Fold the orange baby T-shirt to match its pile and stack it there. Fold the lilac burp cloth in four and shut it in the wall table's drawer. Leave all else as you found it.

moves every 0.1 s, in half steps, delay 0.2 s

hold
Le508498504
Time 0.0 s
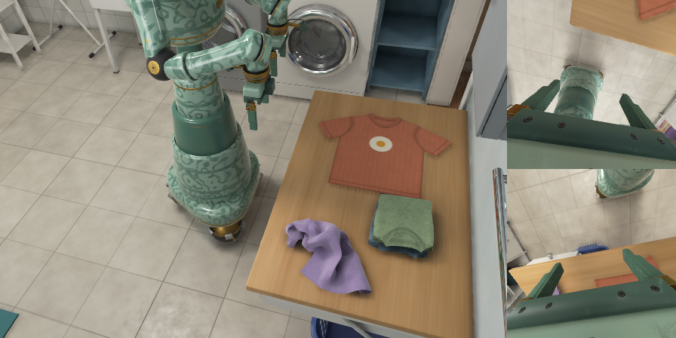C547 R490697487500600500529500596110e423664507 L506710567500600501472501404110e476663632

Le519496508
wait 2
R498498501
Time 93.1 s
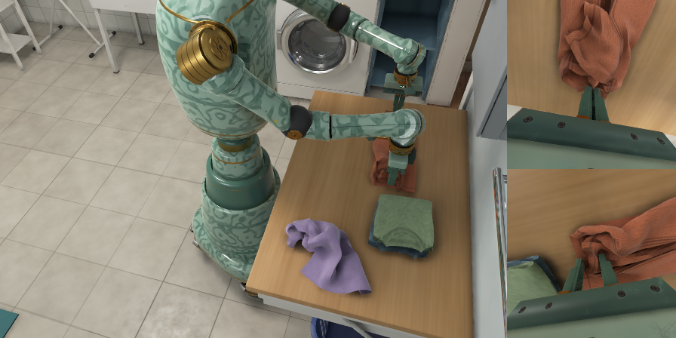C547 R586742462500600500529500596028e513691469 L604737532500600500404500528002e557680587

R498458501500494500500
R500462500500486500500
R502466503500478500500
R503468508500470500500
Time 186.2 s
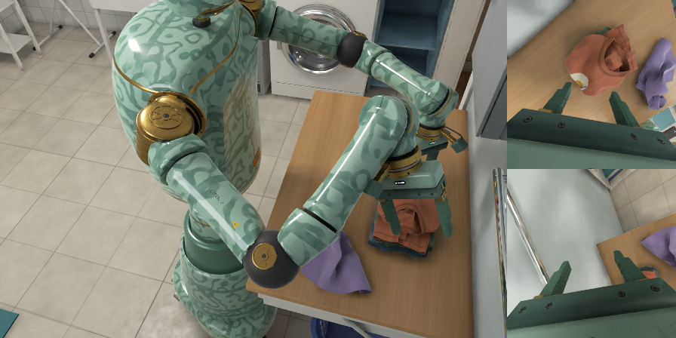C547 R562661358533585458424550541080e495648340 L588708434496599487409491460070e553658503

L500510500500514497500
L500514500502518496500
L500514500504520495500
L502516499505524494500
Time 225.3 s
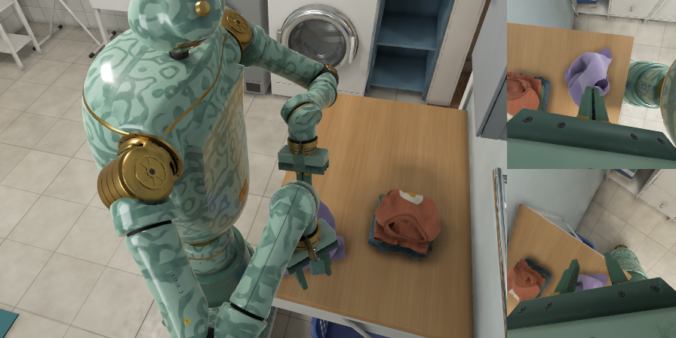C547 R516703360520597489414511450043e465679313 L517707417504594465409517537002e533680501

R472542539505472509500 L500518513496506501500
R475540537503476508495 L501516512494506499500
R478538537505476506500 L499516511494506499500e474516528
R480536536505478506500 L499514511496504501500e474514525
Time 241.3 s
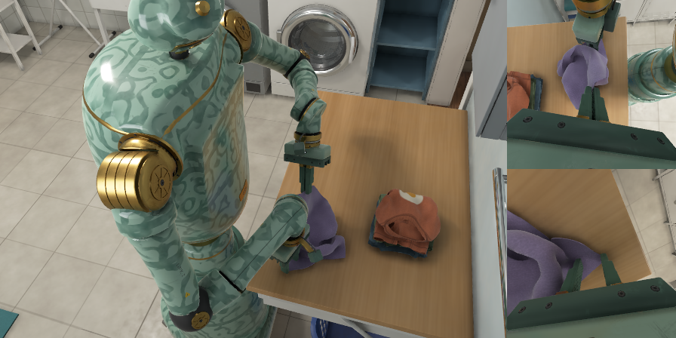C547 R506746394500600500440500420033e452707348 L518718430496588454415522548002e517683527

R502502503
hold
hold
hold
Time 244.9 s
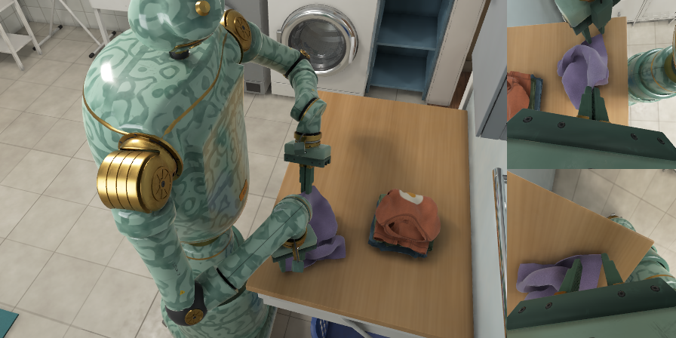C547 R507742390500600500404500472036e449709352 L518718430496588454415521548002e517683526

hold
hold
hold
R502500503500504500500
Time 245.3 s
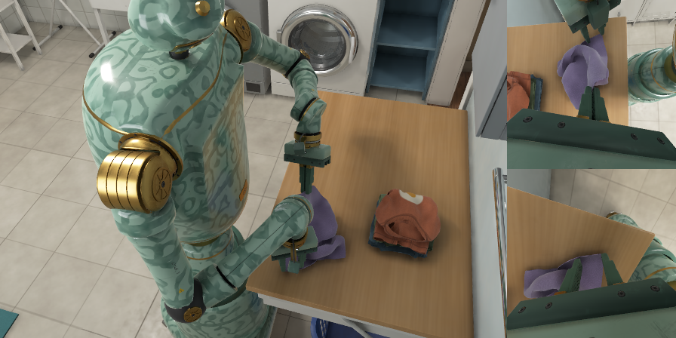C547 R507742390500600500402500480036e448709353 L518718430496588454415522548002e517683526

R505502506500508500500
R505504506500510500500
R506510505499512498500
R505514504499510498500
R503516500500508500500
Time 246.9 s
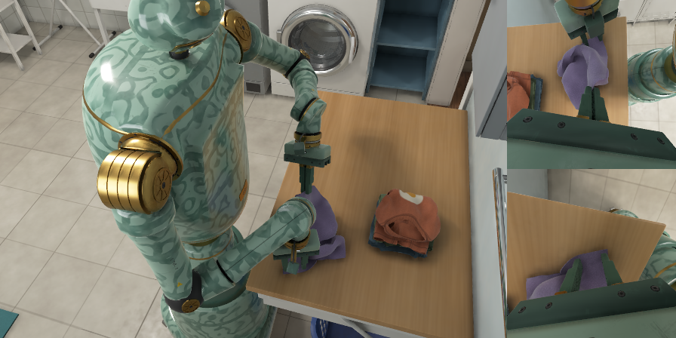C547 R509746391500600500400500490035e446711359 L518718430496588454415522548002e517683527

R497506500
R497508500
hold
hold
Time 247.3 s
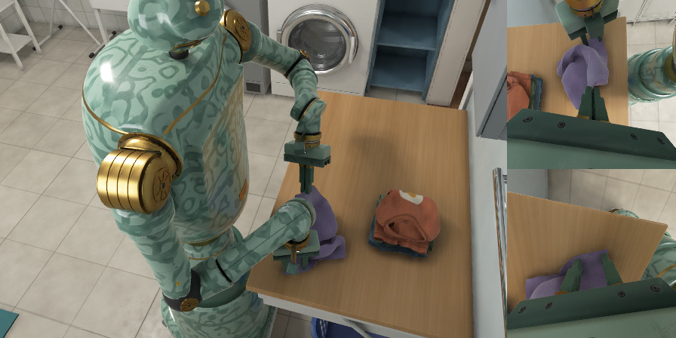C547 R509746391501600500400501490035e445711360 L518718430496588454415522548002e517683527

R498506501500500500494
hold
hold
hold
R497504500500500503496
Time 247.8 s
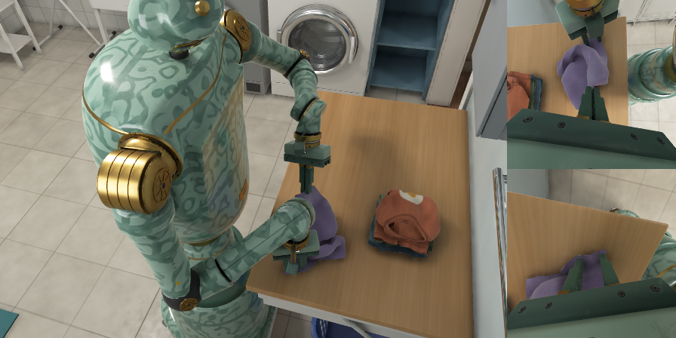C547 R509746391501600500400501490030e445711360 L518718430496588454415522548002e517684527

hold
R499506498500500500495
hold
R499506498500500500495
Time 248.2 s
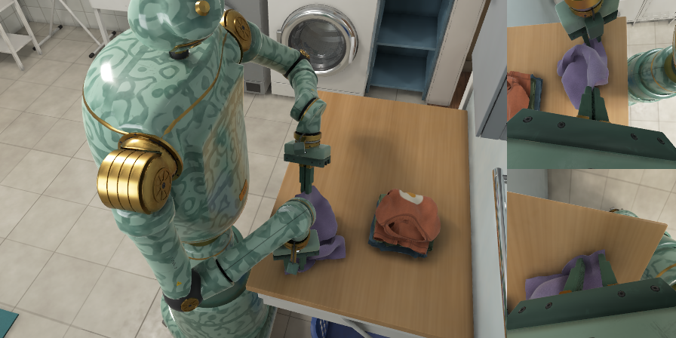C547 R509746391500600500400500490021e445711360 L518718430496588454415522548002e517683527

hold
R497504500500500503495
hold
R498506501500500500497
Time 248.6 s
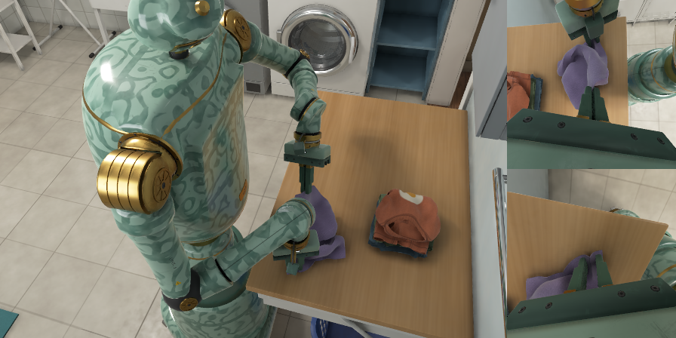C547 R509746391501600500400501491012e446711360 L518718430496588454415522548002e517683527

hold
R497506500500500500497
hold
hold
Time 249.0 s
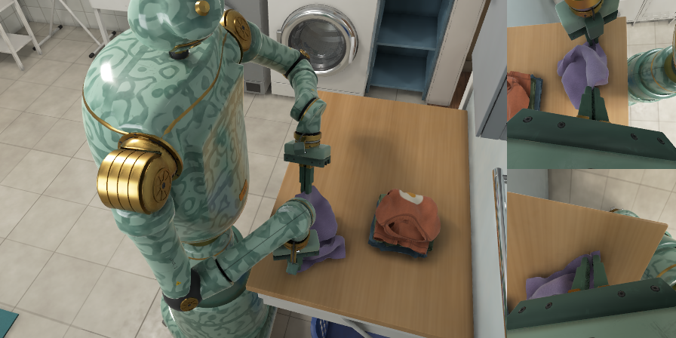C547 R509746391501600500400501491003e445711360 L518718430496588454415522548002e517683526

hold
hold
R497504500
hold
R499506498
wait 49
R499502498
R500490500499502498500 L503494500502500496500
R502476499501506494500 L505490504504502495500
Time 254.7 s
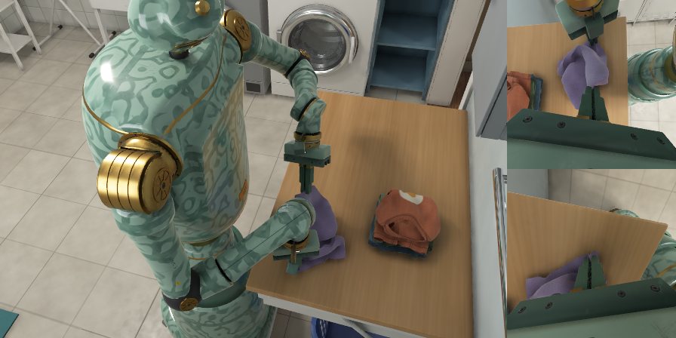C547 R509746391501600500400501491003e445711360 L518718430496588454415522548002e517683527

R504462499501510492500 L508486504504502495500
R506458498501512492500 L509486505504502495500
R508452497501512492500 L511484504505502494500
R509446495500514490500 L512480506507502492500
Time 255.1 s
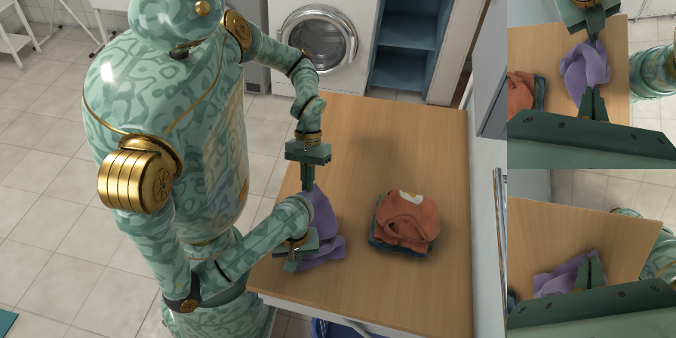C547 R509741391505600500400505496003e447710358 L520716431499589455416523549002e519682526

R509442495499516488500e541484455 L514478505508502491500
R512436496500516487500e553474441 L515476503508502491500
R514432495501514489500e564462430 L518472504508502491500
R514432492503514490500e572450429 L519470505508502491500
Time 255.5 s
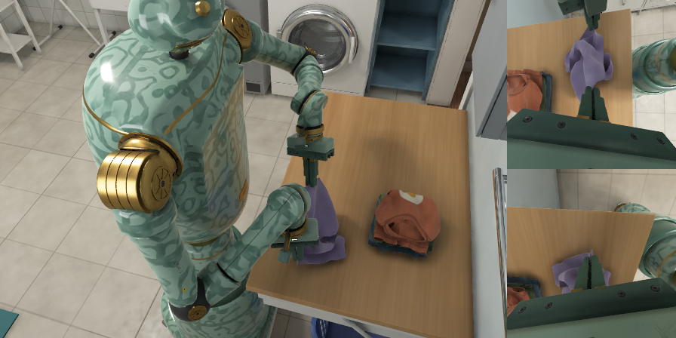C547 R511729390513599499401513506003e455707349 L523711432504591460418526551002e524679523

R513434490503514490500e571444432 L519470505508500491500
R513434490503514490500e566442441 L520472502508500491500
R513438490503512490500e558444455 L518472501505500491500
R513444490503512490500e549450465 L517474502504500492500
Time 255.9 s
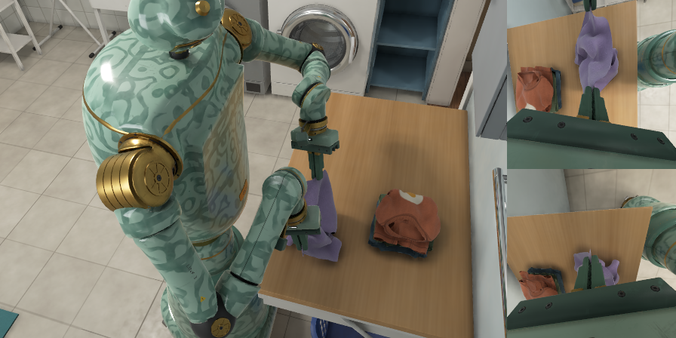C547 R514715388522598498404522517003e469696335 L527705433509593465420528553002e530674520

R513450490502510493500e539454472 L514476502505500494500
R512456493502508493500e534458479 L514478502505500494500
R509460493501508494500 L513480500505500494500
R508466494501508494500 L511482501504500495500
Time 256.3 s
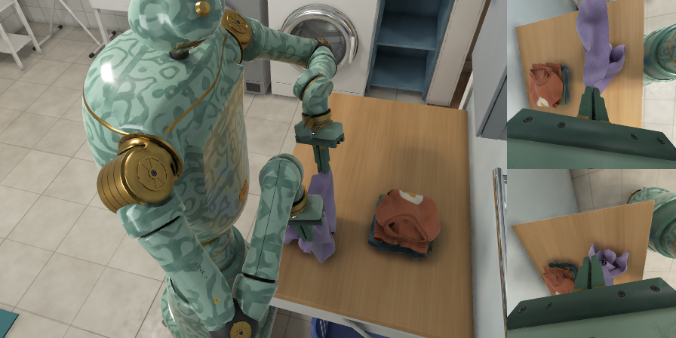C547 R517703387528596498407528525003e478686328 L530700433514594468422530554002e534670518

R505478496 L507488499
hold
hold
hold
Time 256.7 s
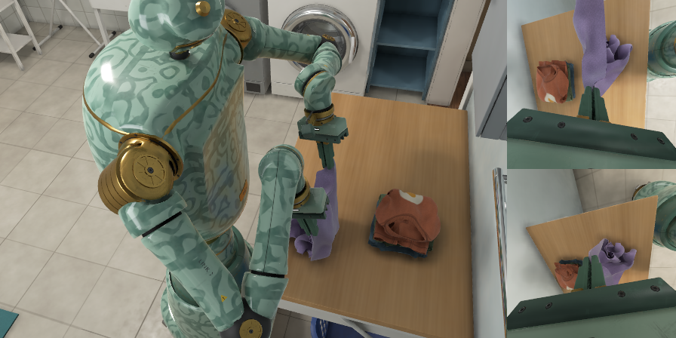C547 R518698385531595497409531529003e481682327 L532697433517594470422531555002e536668517

hold
R500494500e497494500 L498494501e501484502
R498482501e496484501 L498482501e505464504
R498470501e492474503 L498470501e504448505
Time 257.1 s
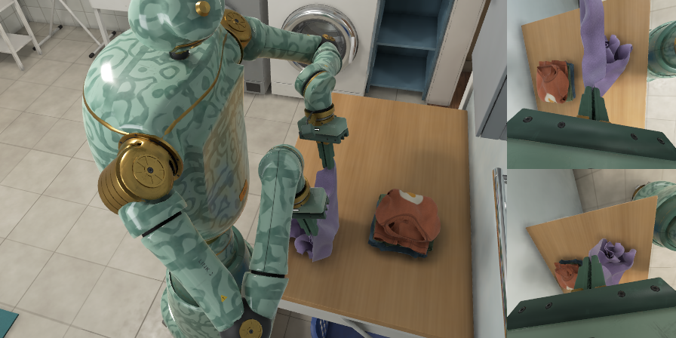C547 R518698385531595497409530529003e481681327 L532697433517594470422531555002e536667517

R498462501e491466505 L498462501e502438506
R500454500e492458503 L500454500e501432504
R500446500e498450501 L500446500e502428503
R500450500e494454502 L500450500e500436503
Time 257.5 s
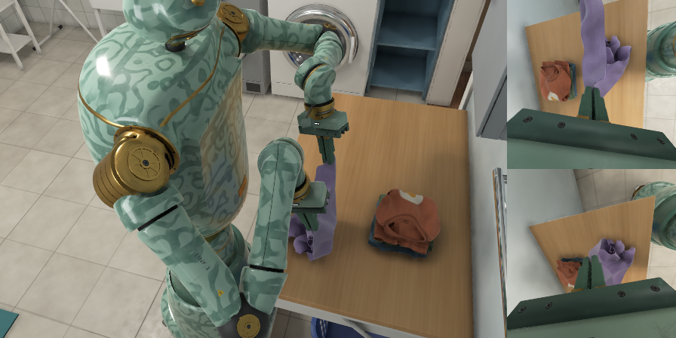C547 R518691386531595497409530529003e480674327 L532690434517594470422531555002e536654518

R498454501e492458503 L500452500e497442502
R498456501e491460505 L497456500e497446502
R500456500e491460505 L498456501e497446502
R499456498e491460505 L500456500e497446502
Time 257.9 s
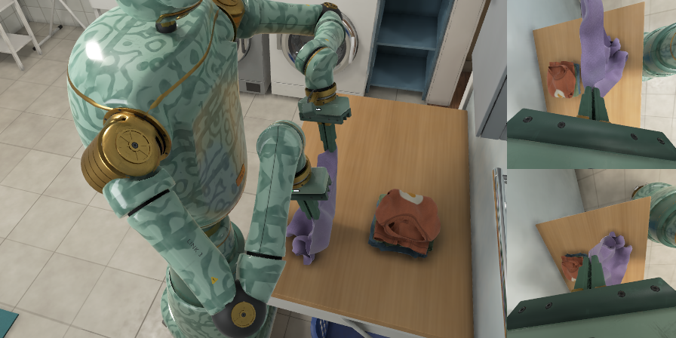C547 R518681386531595497409530529003e479664328 L532680433517594470422531555002e536641519

R499454498e492458503 L500456500e498446501
R500458500e491462505 L500458500e496448501
R500456500e492460506 L500456500e497448502
R498456501e492458503 L498454501e497448502
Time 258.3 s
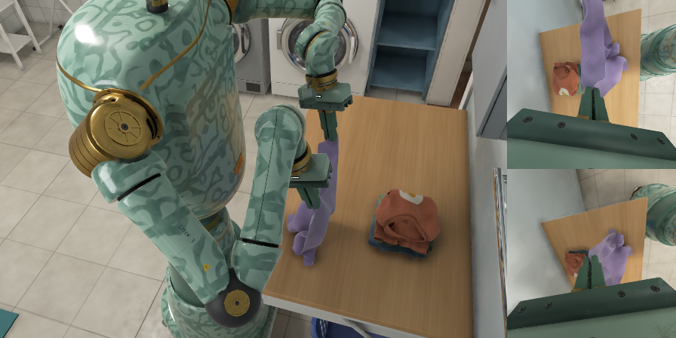C547 R518671385531595497409530529003e478655329 L532671433517594470422531555002e535630520

R498454501e494458502 L498454501e498448501
R498456501e495460504 L500456500e498448501
R500458500e494460502 L500458500e498450501
R500458500e492462503 L500458500e498450501
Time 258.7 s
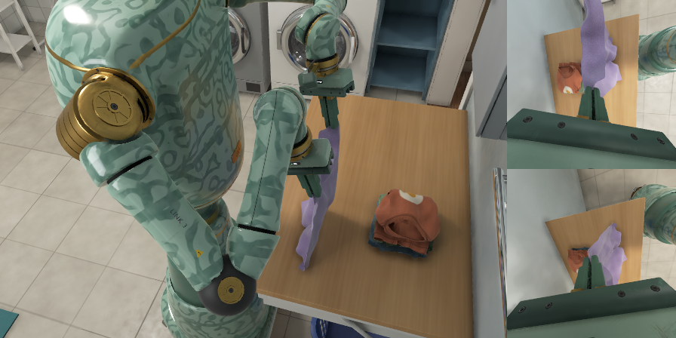C547 R518662386531595497409530529003e477646330 L532661433517594470422531555002e535619520

R500456500e495458504 L498456501e500448500
R500454500e497458502 L498454501e500448500
R500458500e494460502 L500458500e500452500
R498458501e494462502 L500458500e500450500
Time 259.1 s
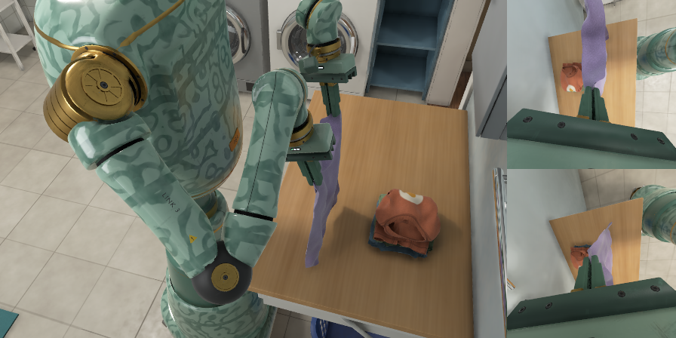C547 R518653385531595497409530529003e476638330 L532652433517594470422531555002e534608520

R498460501e492464503 L499460498e500450500
R500468500e486470505 L498468501e497456500
R499480498e488482504 L498480501e500468500
Re496492501
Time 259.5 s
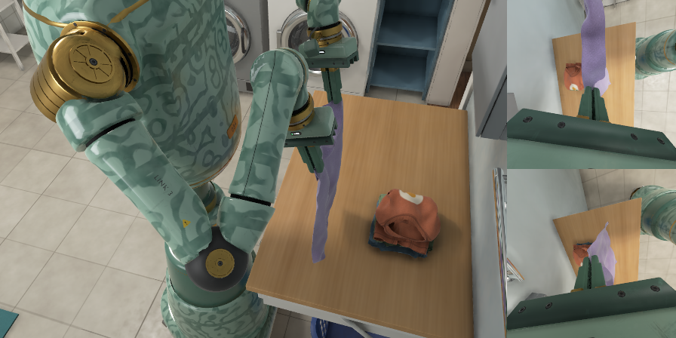C547 R518645386531595497409530529003e474630331 L532644433517594470422531555002e534598521

R498498501
hold
hold
L500496500502502499500
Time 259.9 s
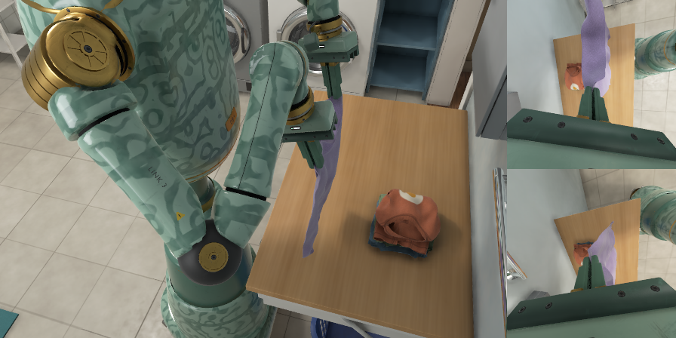C547 R518643385531595497409530529003e473629332 L532643433517594470422531555002e534596521

hold
L499498498500500500500
R500498500
hold
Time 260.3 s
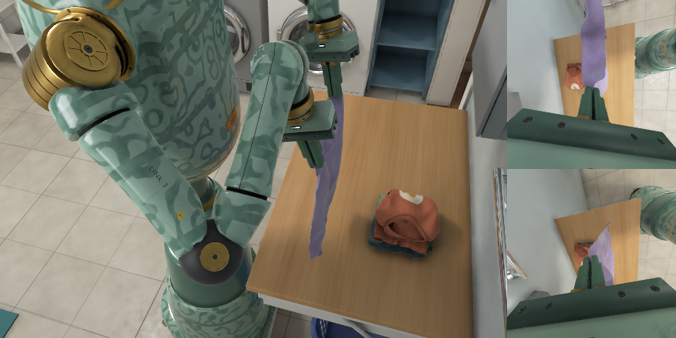C547 R518643385531595497409530529003e473629331 L532642433517594471423531555002e534596520

hold
hold
hold
hold
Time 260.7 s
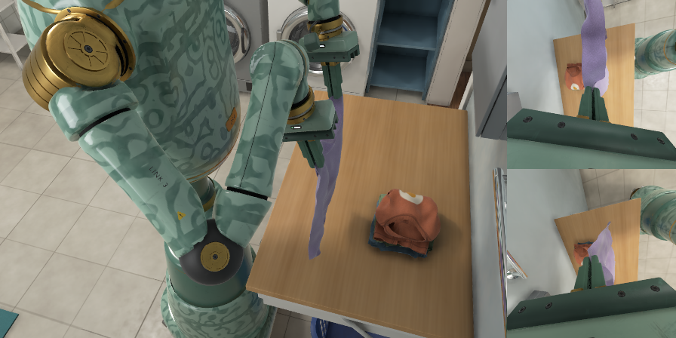C547 R518643385531595497409530529003e474629331 L532642433517594470423531555002e534596520

hold
hold
hold
hold
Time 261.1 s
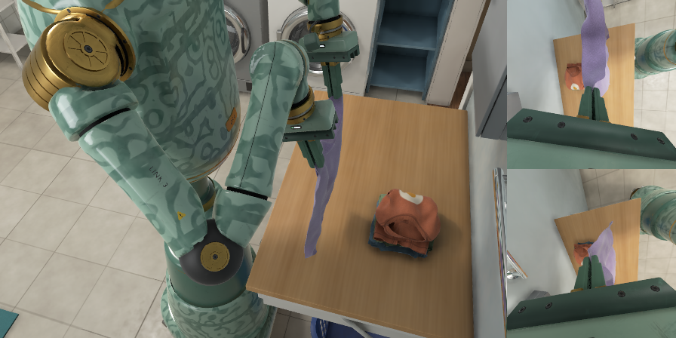C547 R518643385531595497409530529003e474629331 L532642433517594470423531555002e534596520

hold
hold
hold
R493502501 L494502502502500499500
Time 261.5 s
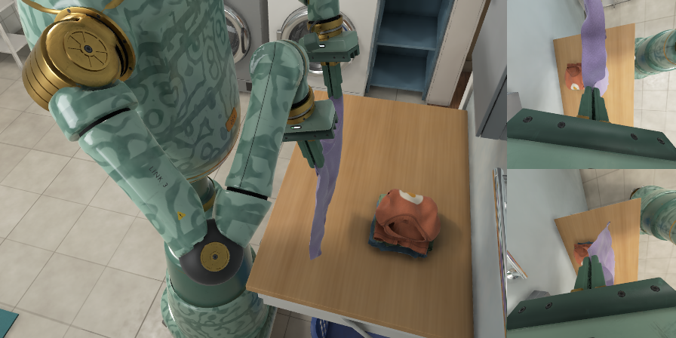C547 R518643385531595497409530529003e474629331 L532642433517594470423531555002e534596520

R487504500 L488506504
R483508501 L485508504503500498500
R482508499 L484508505503500498500
R479510499498500501500 L481510508505500496500
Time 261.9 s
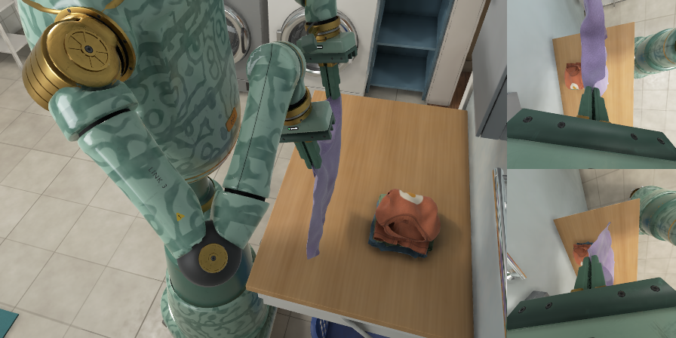C547 R516644386531595497409530529003e472630331 L531643434518594472423531555002e534596520

R477512500 L479512509
R473512501497500500500 L476512508506500498500
R473512501 L476512508506500498500
R474512500 L475512507505500496500
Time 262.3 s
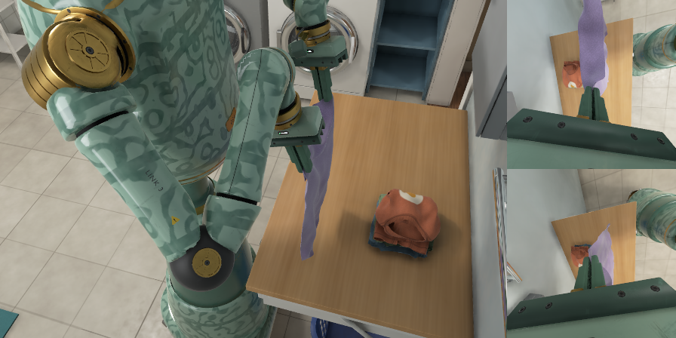C547 R512647386531595496409531528003e469631330 L527646436520595475423531556002e534597519

R474512500498500501500 L478514507505500496500
R477510500 L479512506
R480508500 L482510506504500499500
R483508501 L484508505503500498500
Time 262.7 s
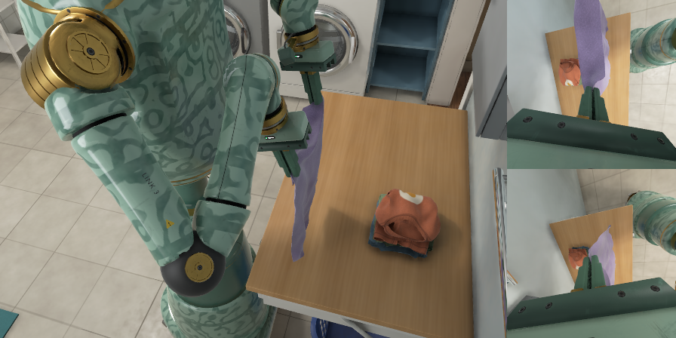C547 R507649385531595495409531528003e467632329 L522649437522595478424531557002e535598517

R486508501498500501500 L488506504503502498500
L492504503
R497500500
hold
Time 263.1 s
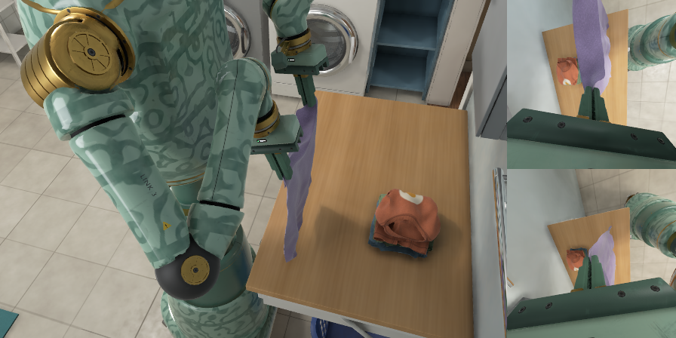C547 R504651386531595495409531528003e465632328 L519650438523595479425531558002e535599515

hold
hold
B500501500
B500505500
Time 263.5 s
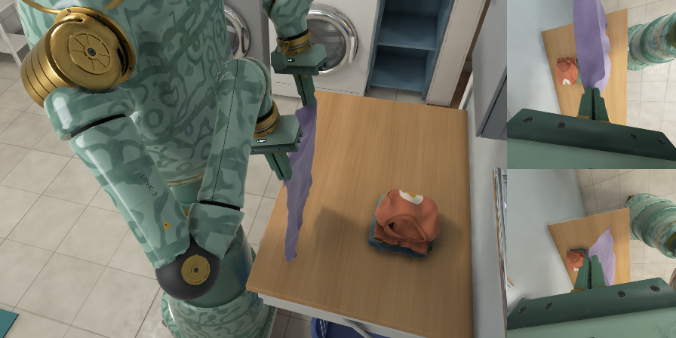C547 R504651385530595495409531528003e465632328 L519650438523595479425530558002e535599515

B500511500
B500518500
B500524501
B500529501
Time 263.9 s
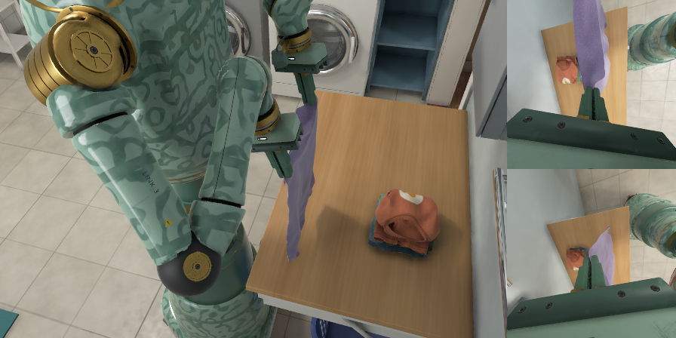C547 R505651389530595495409531528003e466632332 L520650441523595480425530558002e536599519

B500534501
B500539500
B500543500
B500546501
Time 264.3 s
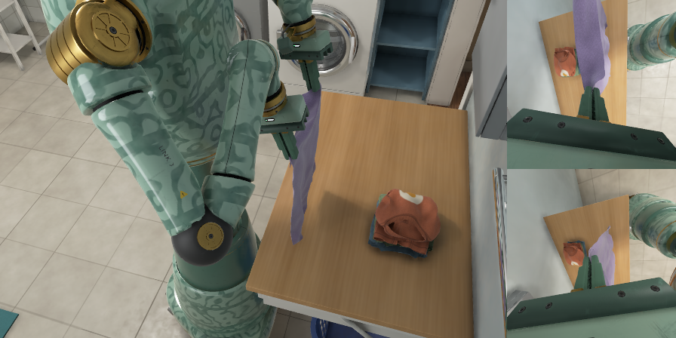C547 R509651403530595495409531528003e470632346 L524650455523595480424530558002e540599533

B500549501
B500553501
B500554501
B500554501
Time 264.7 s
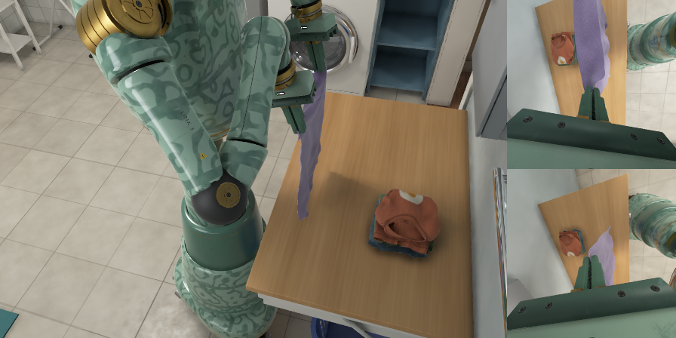C547 R515651423530595495409531527003e476632365 L530650475523595480424530558002e546599553

B500555501
B500555501
B500554501
B500552501
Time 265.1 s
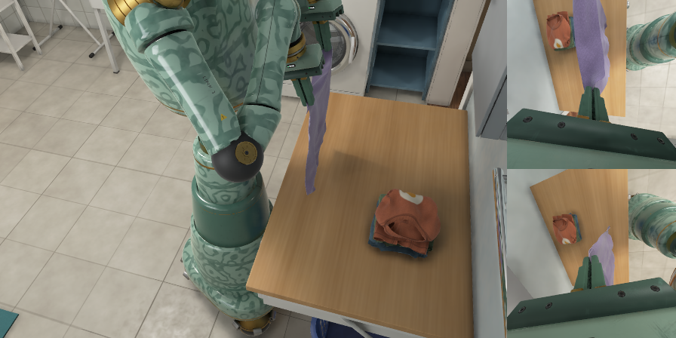C547 R521651445530595495409531527003e483632387 L536650498523595480424530558002e552599575

B500548501
B500545501
B500542501
B500537501
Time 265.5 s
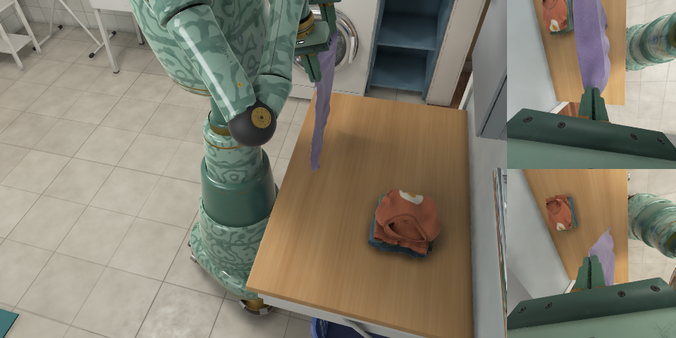C547 R527651466530595495409531527003e489632407 L542650518523595480424531557002e557599595

B500532501
B500528500
B500522500
B500515500
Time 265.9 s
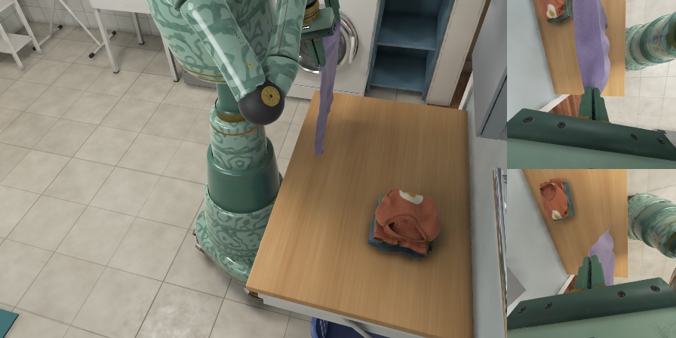C547 R531651479530595495409531527003e493632421 L546650532523595480424531557002e561599609

B500509500
hold
hold
hold
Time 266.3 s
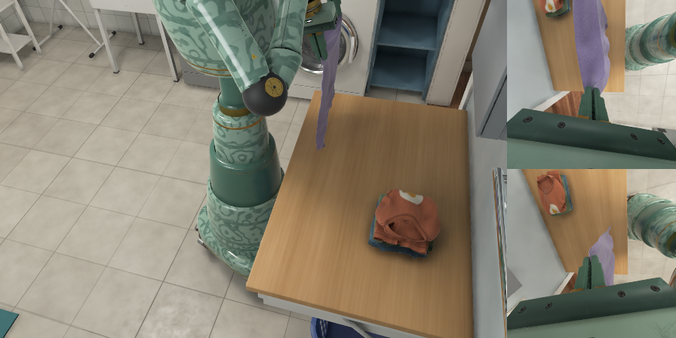C547 R532651484530595495409531527003e494632425 L547650536523595480424530557002e562599614

hold
hold
hold
hold
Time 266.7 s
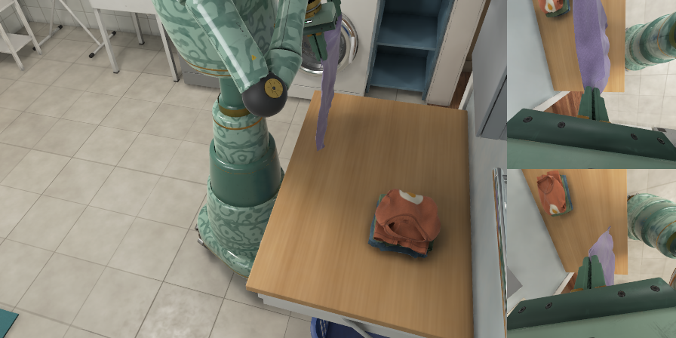C547 R532651483530595495409531527003e494632425 L547650536523595480424530557002e562599613

R500512500 L500512500
R502524499502502499500 L503526500
R504530499 L504530499
R506528498502502499500 L508528497
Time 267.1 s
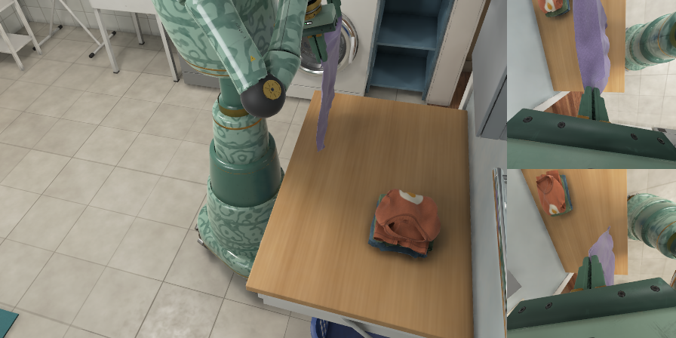C547 R532653483530595495409530527003e491635426 L548653536523595480424530557002e561601614

R510526497 L512526496
R515524496 L518524494498502501500
R525522493501500502500 L528520494500502503500
R534520489502500503500 L534518491501500504500
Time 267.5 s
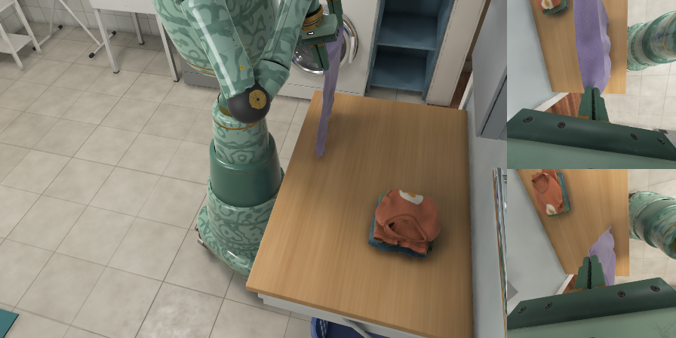C547 R535659482530595496409530528003e484641430 L550659535522595480424530558002e560605615

R539522488502500503500e497510515 L539520488501500504500
R541524488502500503500e501508517 L540524487
R541528488501500504500 L541528488500502503500
R540532489 L540532489501504504500
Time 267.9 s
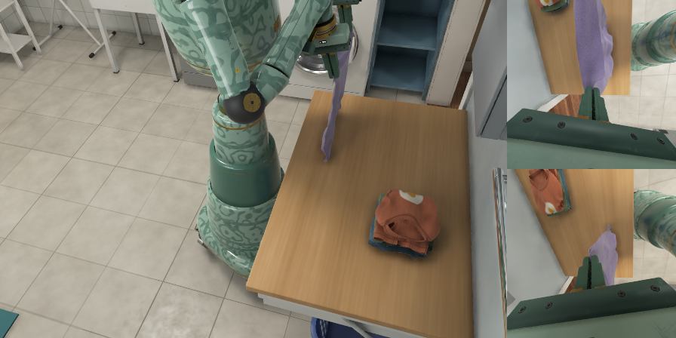C547 R543664480527596497408527529003e483644434 L558663533519596480423527558002e559606614

R540534489501500502500 L540536489502504503500
R541536488502500503500e494522545 L540538487501504502500
R540540487501500504500e494526558 L540540487502502503500
R540540487500500503500e499522557 L541540488501502504500
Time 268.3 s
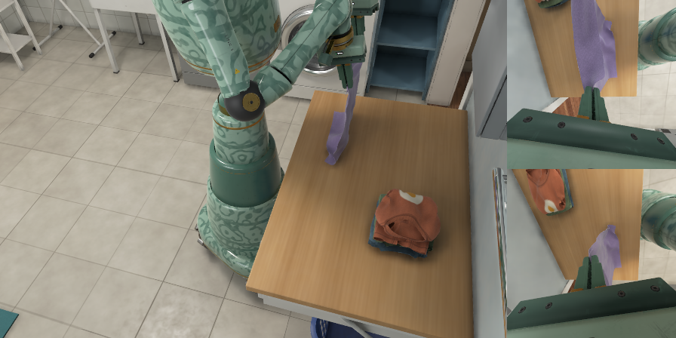C547 R551671478524597499407524529003e483647441 L567671530516597481424524560002e559609612

R540540489500500503500e504518558 L540538487500504503500
R541538488500500503500e508514562 L539538488501504502500
R539538488501500502500e511510560 L537538489501504502500
R537538489501500502500e514504547 L537536489501504502500
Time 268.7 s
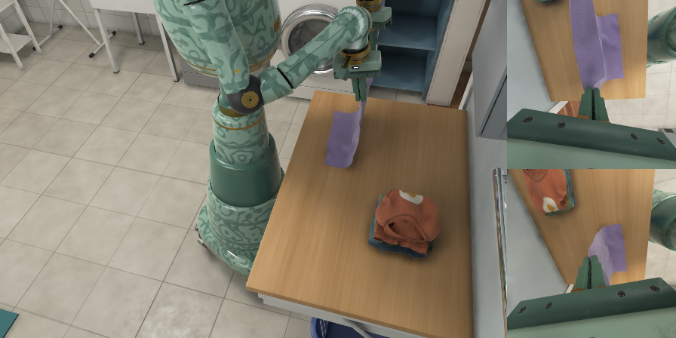C547 R560680475521598499406520529003e484651453 L575680527512598482425521562002e559612607

R534536489500500503500e517500542 L535534490501504502500
R534532489500500503500e520496542 L533532490501504502500
R531530491 L531532491501504502500
R529528492500500500500 L528530491501504502500
